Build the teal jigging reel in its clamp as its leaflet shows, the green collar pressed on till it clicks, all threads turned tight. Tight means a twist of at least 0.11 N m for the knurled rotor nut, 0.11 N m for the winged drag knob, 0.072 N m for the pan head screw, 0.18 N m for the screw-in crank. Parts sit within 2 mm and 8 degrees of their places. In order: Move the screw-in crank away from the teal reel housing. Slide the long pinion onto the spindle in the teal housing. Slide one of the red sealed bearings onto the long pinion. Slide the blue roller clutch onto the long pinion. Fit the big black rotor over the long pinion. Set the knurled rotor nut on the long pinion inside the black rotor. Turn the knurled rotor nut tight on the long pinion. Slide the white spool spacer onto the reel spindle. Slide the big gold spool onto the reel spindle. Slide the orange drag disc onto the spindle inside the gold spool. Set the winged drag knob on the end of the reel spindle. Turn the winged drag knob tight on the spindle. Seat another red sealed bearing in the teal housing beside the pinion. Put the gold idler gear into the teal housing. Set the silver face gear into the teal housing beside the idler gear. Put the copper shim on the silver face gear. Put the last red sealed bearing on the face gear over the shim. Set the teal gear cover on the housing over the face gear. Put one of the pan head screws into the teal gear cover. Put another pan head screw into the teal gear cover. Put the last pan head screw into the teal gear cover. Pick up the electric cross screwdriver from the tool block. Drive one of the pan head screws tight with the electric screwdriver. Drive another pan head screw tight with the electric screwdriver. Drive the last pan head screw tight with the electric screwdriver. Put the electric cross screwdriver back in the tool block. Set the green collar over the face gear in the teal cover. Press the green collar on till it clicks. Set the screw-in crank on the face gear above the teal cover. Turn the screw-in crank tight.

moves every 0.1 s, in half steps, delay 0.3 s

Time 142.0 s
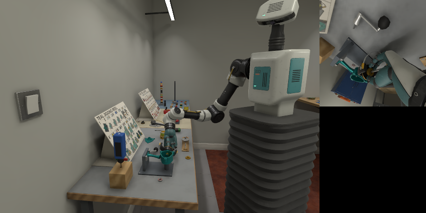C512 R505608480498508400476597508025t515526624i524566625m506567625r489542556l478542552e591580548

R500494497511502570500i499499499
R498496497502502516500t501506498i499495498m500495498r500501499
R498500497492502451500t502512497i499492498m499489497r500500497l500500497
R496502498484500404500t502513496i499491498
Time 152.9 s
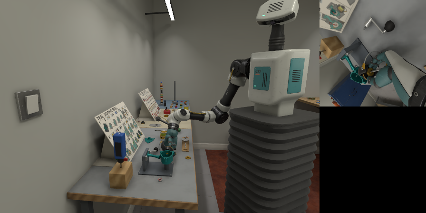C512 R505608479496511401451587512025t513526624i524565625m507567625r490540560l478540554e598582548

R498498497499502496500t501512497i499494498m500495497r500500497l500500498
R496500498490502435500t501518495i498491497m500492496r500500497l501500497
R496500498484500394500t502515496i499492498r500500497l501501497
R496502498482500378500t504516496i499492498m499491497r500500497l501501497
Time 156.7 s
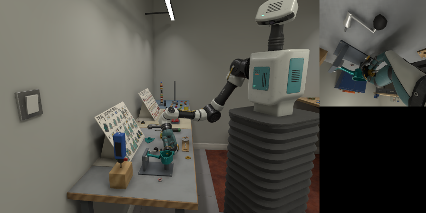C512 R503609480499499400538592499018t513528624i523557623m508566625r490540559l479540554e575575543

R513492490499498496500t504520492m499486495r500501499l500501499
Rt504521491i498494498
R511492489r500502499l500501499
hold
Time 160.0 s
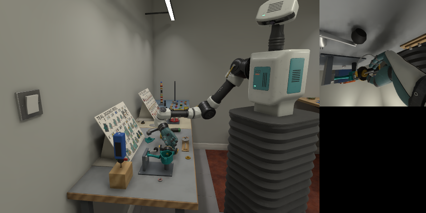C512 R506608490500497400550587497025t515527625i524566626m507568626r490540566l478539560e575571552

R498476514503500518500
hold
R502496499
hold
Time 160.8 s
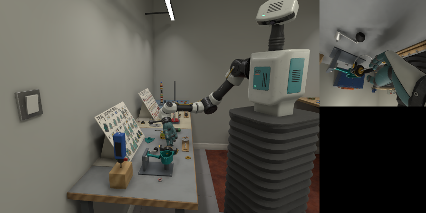C512 R506604498501500400528596501025t515527625i524566626m506567626r490540566l478539560e579567562

R497480604530492510500
R493480602533492510500
R490480599533492510500
R488482595535492509500
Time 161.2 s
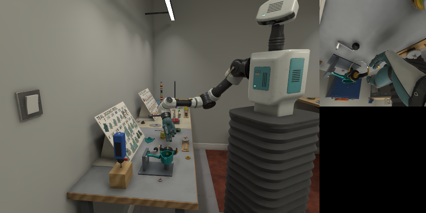C512 R505601516504519402521596519030t515524625i524569626m506569626r490540566l479539560e579557574

R486482597535492509500
R484484593535490509500
R483484586533492507500
R486488567526494505500
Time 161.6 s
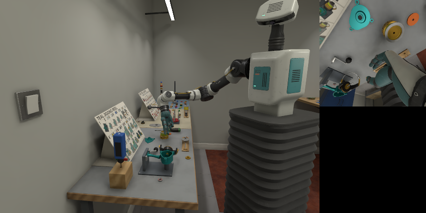C512 R503599536508541409514590542030t515524625i524569626m506569626r490540566l478539560e577547581

R490490546520496503500
R497494522
R500496507504498502500
hold
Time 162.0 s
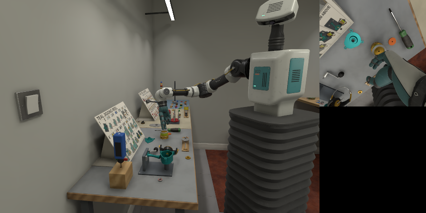C512 R500598550510557419508581558030t515524625i524569626m506569626r490540566l478539560e576543582

hold
hold
B500499500
B498497502
B496495504
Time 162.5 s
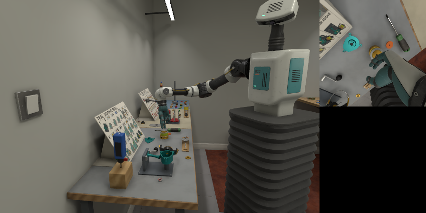C512 R500598552511559420507580559030t515524625i524569626m506569626r490540566l478539560e576543583

B494492507
B492488509
B490485511
B488483512
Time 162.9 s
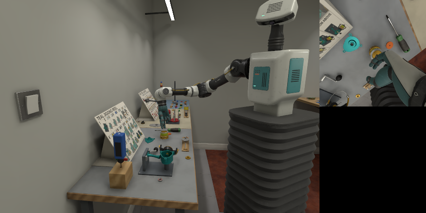C512 R500598552511559420506580560030t515524625i524569626m506569626r490540566l479539560e575543584

B487481514
B485478517
B484476519
R502496499 B482474520
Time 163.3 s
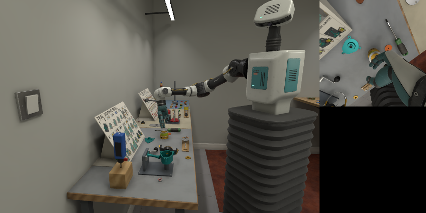C512 R499598556514559420504580560030t515524625i524569626m506569626r490540566l478539560e573543591

B481471521
B479469523
B479468524
B478467525
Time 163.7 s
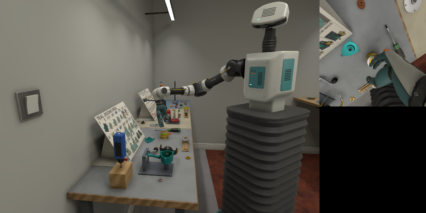C512 R497598561519559421501580560030t515524625i524569626m506569626r490540566l479539560e569543600

B477465526
B476465526
B476464527
B476463527
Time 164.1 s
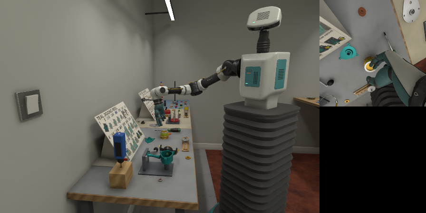C512 R494598567525559423496580560030t515524625i524569626m506569626r490540566l478539560e563543612

B475463528
B475464527
B476464527
B476464527
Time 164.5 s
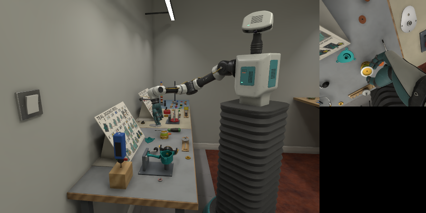C512 R491598575531559425491580559030t515524625i524569626m506569626r490540566l478539560e556543624

B477465527
B478466526
B478467525
B478467526
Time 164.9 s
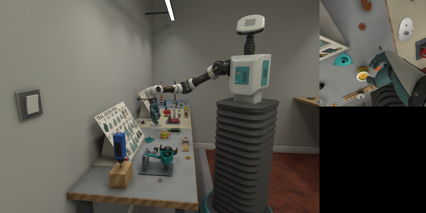C512 R487598581537559428486580558030t515524625i524569626m506569626r490540566l479539560e548543636

B479469522
B480472519
R516492521 B482475518
R508496514501502502500 B485478517
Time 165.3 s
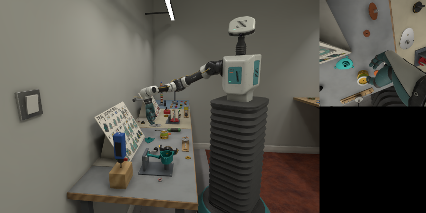C512 R481598584543558431483580557030t515524625i524569626m506569626r490540566l479539560e539537650

R505496506 B487480516
B489482514
B490484512
B491487510
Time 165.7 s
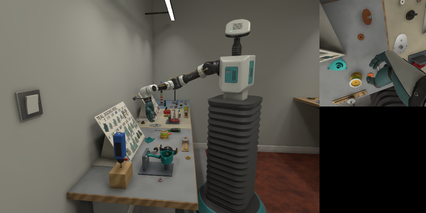C512 R480598590546559433480580556030t515524625i524569626m506569626r490540566l479539560e533536658

R509494515 B493490508
B495493505
B497496503
hold
